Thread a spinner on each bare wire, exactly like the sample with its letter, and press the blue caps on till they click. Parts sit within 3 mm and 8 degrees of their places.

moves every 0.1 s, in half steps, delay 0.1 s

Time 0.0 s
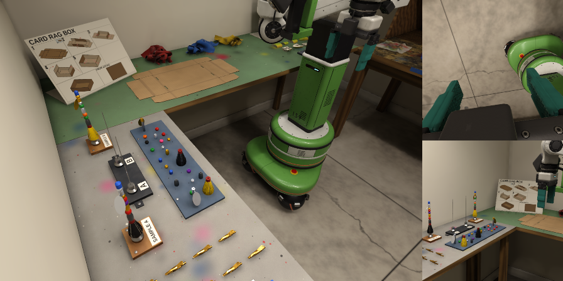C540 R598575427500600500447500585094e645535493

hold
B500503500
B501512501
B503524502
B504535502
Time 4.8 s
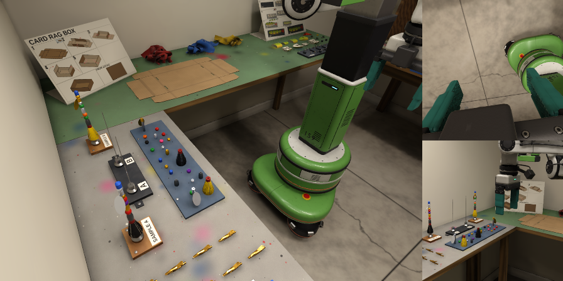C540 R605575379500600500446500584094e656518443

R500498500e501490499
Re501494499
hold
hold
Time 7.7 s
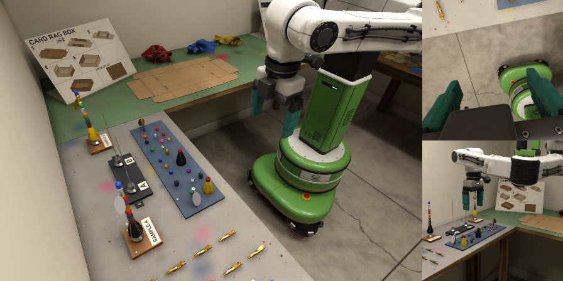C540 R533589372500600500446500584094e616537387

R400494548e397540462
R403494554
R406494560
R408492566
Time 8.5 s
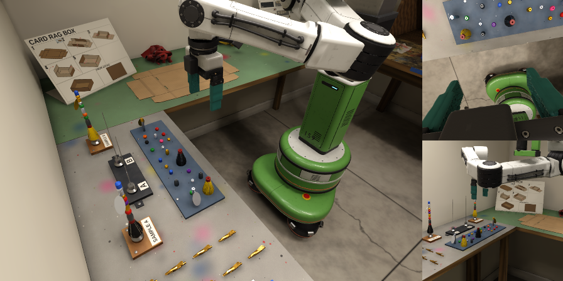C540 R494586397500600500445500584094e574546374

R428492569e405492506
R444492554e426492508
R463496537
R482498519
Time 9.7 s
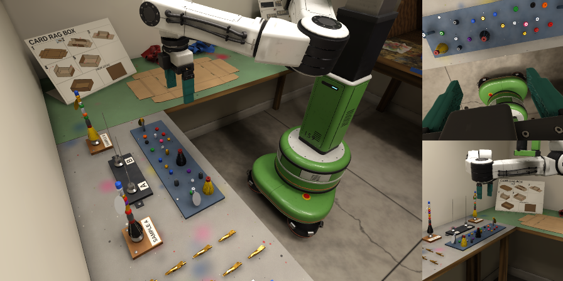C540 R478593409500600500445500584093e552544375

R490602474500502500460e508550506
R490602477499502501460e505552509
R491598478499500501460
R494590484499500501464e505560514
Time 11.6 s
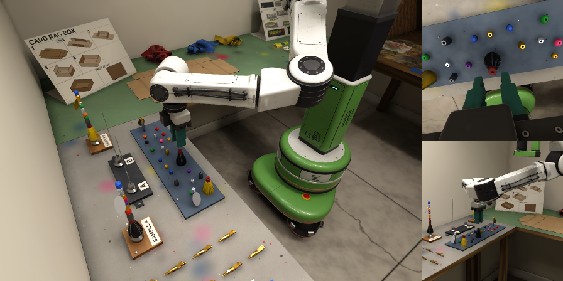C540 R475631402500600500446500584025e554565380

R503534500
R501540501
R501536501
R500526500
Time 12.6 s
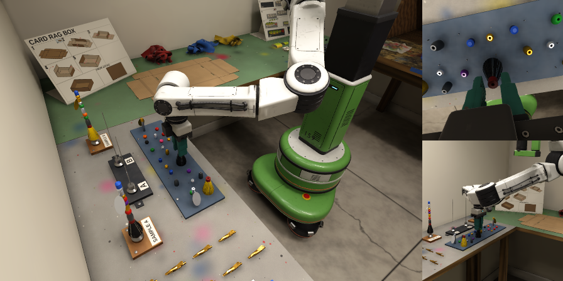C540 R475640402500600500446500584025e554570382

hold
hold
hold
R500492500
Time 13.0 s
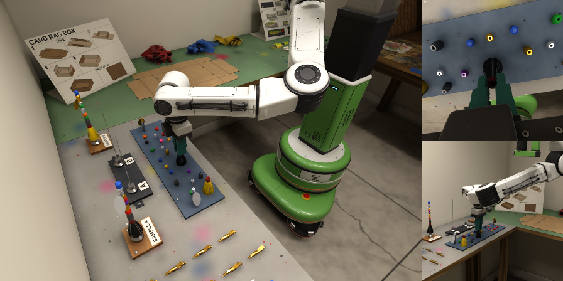C540 R475640402500600500446500584014e554570382

R500482500
R499462499e499476490
R494440497e496464487
R485420487e488456487
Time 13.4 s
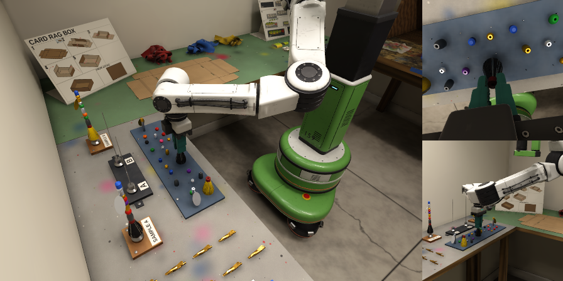C540 R475637402500600500446500584013e554568381

R470412473e478450488
R460410463e469448490
R455410460e466446493
R456410459500498500500e463444496
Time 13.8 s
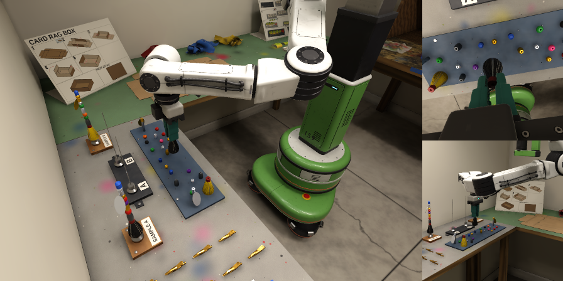C540 R470619397500600500446500584013e550558378

R455410460
R455410460
R454410459
R452414457
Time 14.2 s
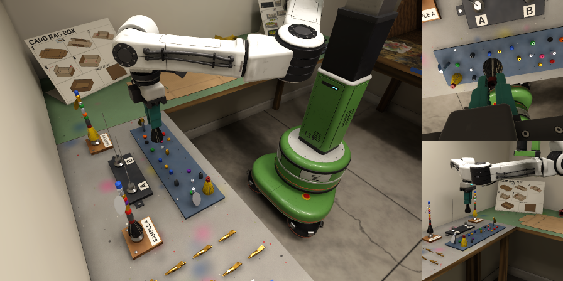C540 R460600388500600500446500584013e542547378

R448424455e448446515
R444442451e445454520
R440462449e440464526
R447480457
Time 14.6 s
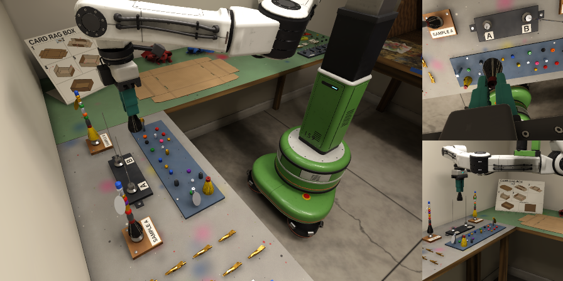C540 R450585378500600500446500584013e531536381

R462494470
R478500482
R490502493
hold
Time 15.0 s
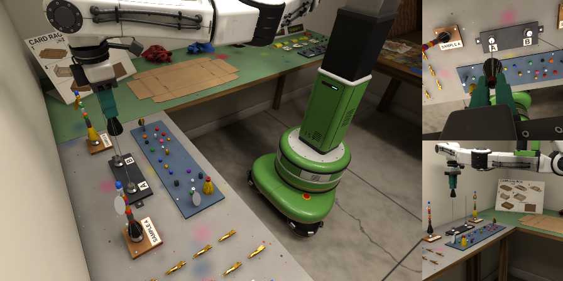C540 R441582372500600500446500584013e522533386

R500500500
hold
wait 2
R500508500
R500516500
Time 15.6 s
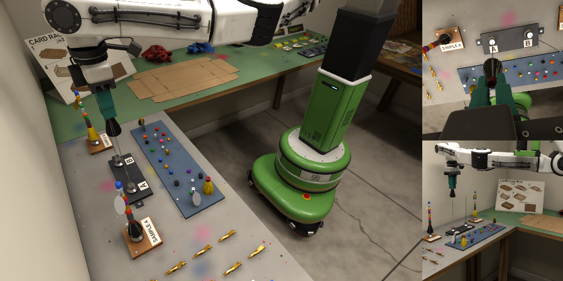C540 R441582371500600500446500584013e521533386

R500518500
R500518500
R500528500
R500540500
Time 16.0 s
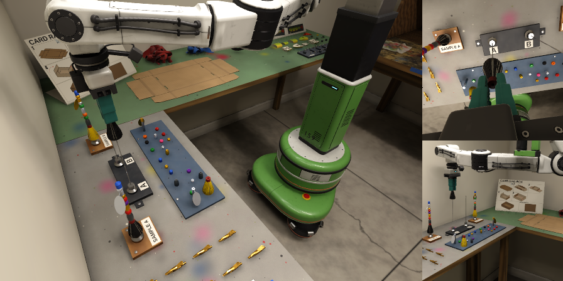C540 R441586371500600500446500584013e521535386

R500556500
R500568500
R500576500e503536503
R500574500e501534504
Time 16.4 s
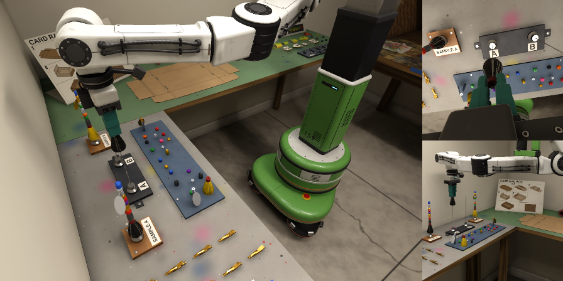C540 R441597371500600500446500584013e522542386

R500572500e500534506
R500572500
R501556499
R501538499
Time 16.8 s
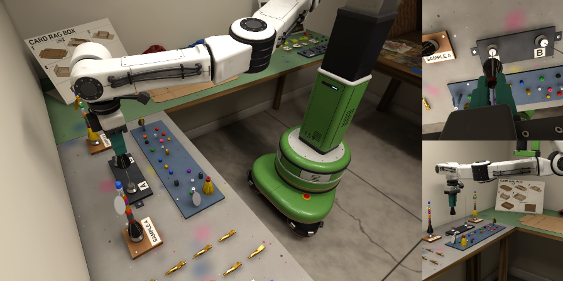C540 R441613371500600500446500584013e521549388

R500518500
hold
hold
hold
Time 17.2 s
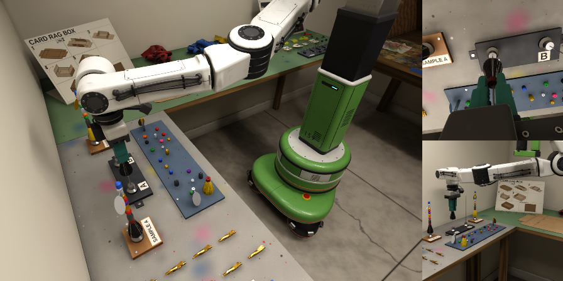C540 R441618371500600500446500584013e521552388

R500498500500500500511
hold
hold
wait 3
R507498505
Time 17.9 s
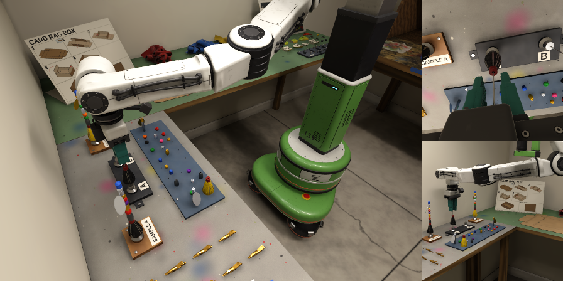C540 R441618371500600500446500584024e521552388

R518498511
R535496520
R555492533
R576490536e582504462
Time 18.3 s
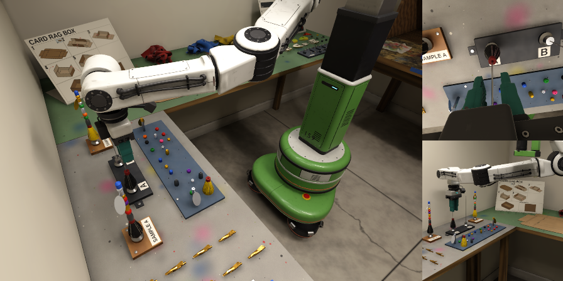C540 R444618373500600500446500584024e525552386

R594496531e596504463
R601504515
R603516497
R604524483
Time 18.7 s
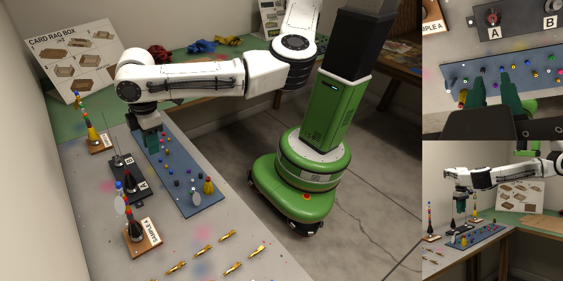C540 R462617379500600499446500584024e545554379

R603528479
R599530477e596514495
R594534478e591514501
R584540479e579516506
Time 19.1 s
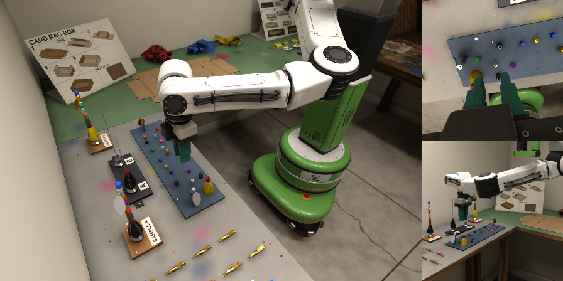C540 R483622375500600500446500584024e566558377

R569550486e562526511
R546550491e541526512
R523540495e518518508
R509524498
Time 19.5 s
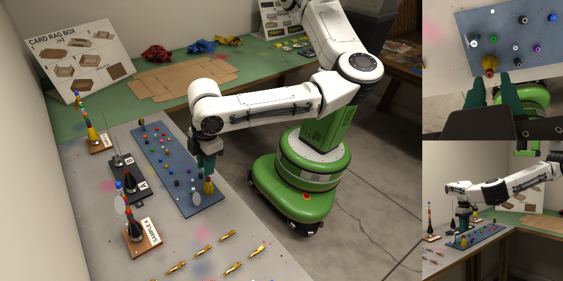C540 R497632372500600500446500584024e579563379

hold
hold
hold
R500510500
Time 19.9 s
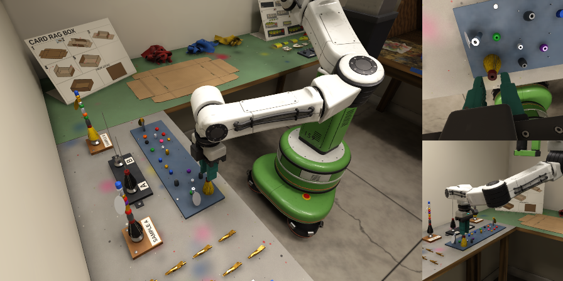C540 R499635372500600500446500584024e580564379

R500522497
R501528499
R500526500
hold
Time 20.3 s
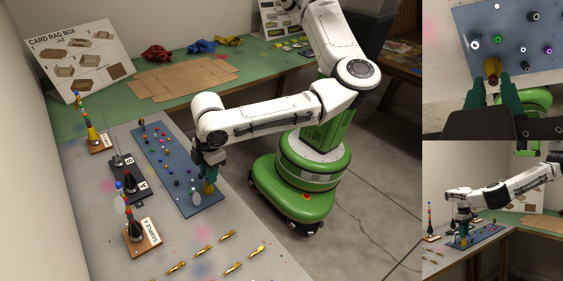C540 R499640372500600500446500584024e580566380

hold
R500498500
R500500500500500500476
hold
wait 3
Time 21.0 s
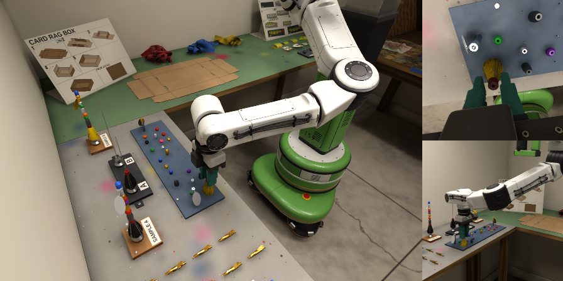C540 R499641372500600500446500584024e579567380

hold
hold
hold
R500492500
R500480500
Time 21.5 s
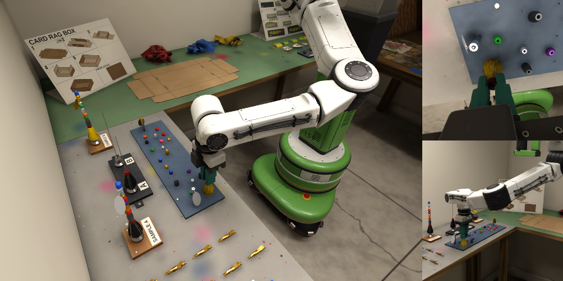C540 R499641372500600500446500584013e579567380

R496460501
R488440505
R468428516e472464485
R442428526e447462484
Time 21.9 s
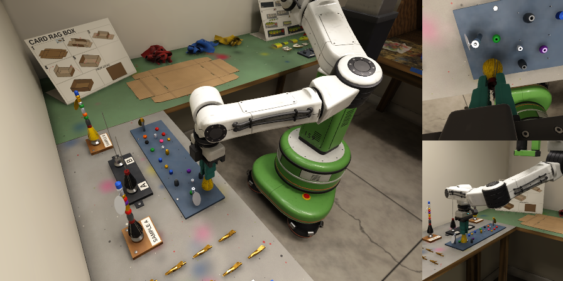C540 R497634372500600500446500584013e579564379

R424432535e427462486
R418434538
R418434538
R416436536
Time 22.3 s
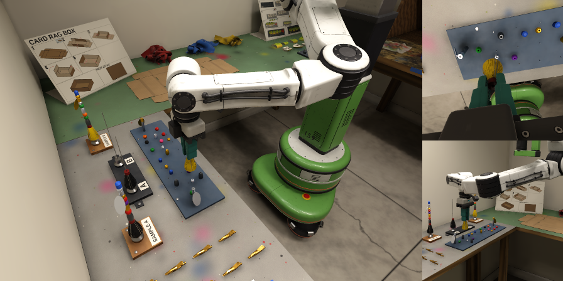C540 R483619378500600500446500584013e566556376

R416434536
R418434538
R418434538e417458514
R419436536e414456519
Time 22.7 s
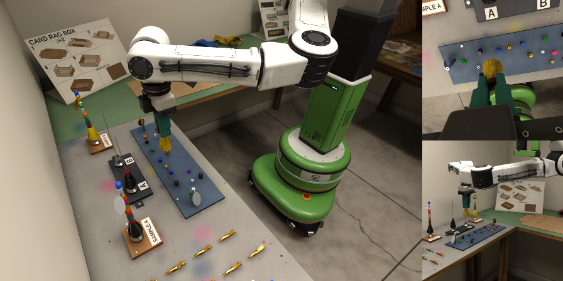C540 R466605386500600500446500584013e548550377

R418434535e417458525
R416434536e417456531
R415440535
R414448531
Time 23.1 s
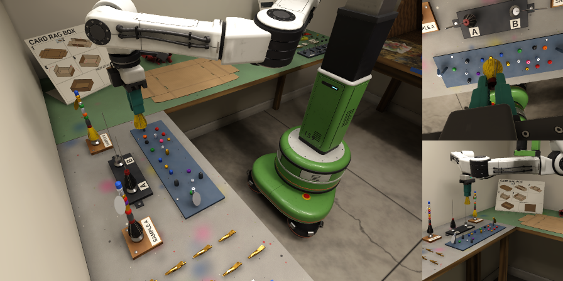C540 R449592393500600500446500584013e530540382

R414460525
R414476516499502501500
R427488510
R449496504
